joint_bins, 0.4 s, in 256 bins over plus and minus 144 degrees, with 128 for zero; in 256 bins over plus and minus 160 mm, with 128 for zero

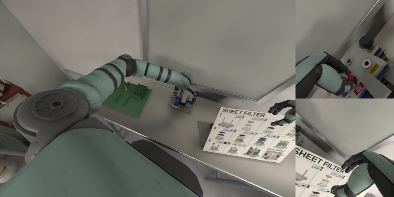R joints 93 87 -92 126 84 -68 88, 443 -269 336, 0 -1 -100, 100 1 0, 43, tips 12 12 104, 18 67 105, 3 67 106. L joints 71 34 -82 83 61 -74 101, 556 74 151, 0 0 -100, -100 -2 0, 13, tips 14 -24 104, 18 -50 105, 4 -50 104. Torso joints 439. Base. Head 33 54. Camera 56 38 673, 50 32 -81, 54 -84 0

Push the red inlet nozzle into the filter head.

128 128 128 128 128 128 128 135 128 128 128 128 128 128 128 128 128 127 127 128 126 127 129 127 0 128 128 128 128 129 128 128 128 128 128 128 128 128 128 128
